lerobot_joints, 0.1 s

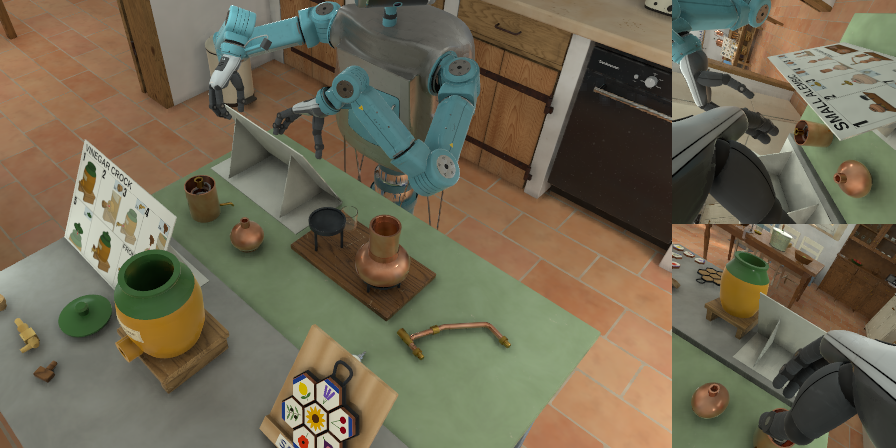R joints 82 39 -41 116 62 -100 63, 522 -155 349, 0 27 -96, 100 1 1, 28, tips 15 25 124, 22 69 125, 4 68 125. L joints 80 28 -42 115 75 -88 -25, 491 58 336, 44 -1 -90, 0 100 -1, 96, tips 15 23 117, 21 -117 118, 4 -117 119. Torso joints 254. Base. Camera 1237 912 1184, -51 -49 -71, -70 72 0
{"right_j1.pos": 81.9, "right_j2.pos": 39.0, "right_j3.pos": -41.3, "right_j4.pos": 115.9, "right_j5.pos": 62.0, "right_j6.pos": -100.2, "right_j7.pos": 62.6, "right_grip.pos": 29, "right_thumb_x.pos": 15.2, "right_thumb_y.pos": 25.3, "right_thumb_z.pos": 124.5, "right_index_x.pos": 21.5, "right_index_y.pos": 68.5, "right_index_z.pos": 125.1, "right_middle_x.pos": 4.1, "right_middle_y.pos": 68.4, "right_middle_z.pos": 125.3, "left_j1.pos": 79.6, "left_j2.pos": 28.2, "left_j3.pos": -42.4, "left_j4.pos": 114.8, "left_j5.pos": 74.8, "left_j6.pos": -87.9, "left_j7.pos": -25.0, "left_grip.pos": 100, "left_thumb_x.pos": 14.9, "left_thumb_y.pos": 22.7, "left_thumb_z.pos": 117.1, "left_index_x.pos": 21.2, "left_index_y.pos": -116.6, "left_index_z.pos": 117.9, "left_middle_x.pos": 4.1, "left_middle_y.pos": -117.1, "left_middle_z.pos": 119.0, "t1.pos": 253.7, "forward.pos": 0.0, "left.pos": 0.0, "turn_left.pos": 0.0}

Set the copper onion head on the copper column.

{"right_j1.pos": 82.2, "right_j2.pos": 38.6, "right_j3.pos": -41.6, "right_j4.pos": 115.8, "right_j5.pos": 61.8, "right_j6.pos": -100.5, "right_j7.pos": 62.8, "right_grip.pos": 30, "right_thumb_x.pos": 15.0, "right_thumb_y.pos": 25.2, "right_thumb_z.pos": 124.5, "right_index_x.pos": 21.5, "right_index_y.pos": 68.6, "right_index_z.pos": 125.1, "right_middle_x.pos": 4.2, "right_middle_y.pos": 68.1, "right_middle_z.pos": 125.2, "left_j1.pos": 79.3, "left_j2.pos": 28.5, "left_j3.pos": -42.2, "left_j4.pos": 114.9, "left_j5.pos": 75.0, "left_j6.pos": -87.8, "left_j7.pos": -25.3, "left_grip.pos": 100, "left_thumb_x.pos": 14.9, "left_thumb_y.pos": 23.5, "left_thumb_z.pos": 117.4, "left_index_x.pos": 21.2, "left_index_y.pos": -116.3, "left_index_z.pos": 117.5, "left_middle_x.pos": 4.1, "left_middle_y.pos": -117.0, "left_middle_z.pos": 118.4, "t1.pos": 253.7, "forward.pos": 5.4, "left.pos": -24.6, "turn_left.pos": 0.1}
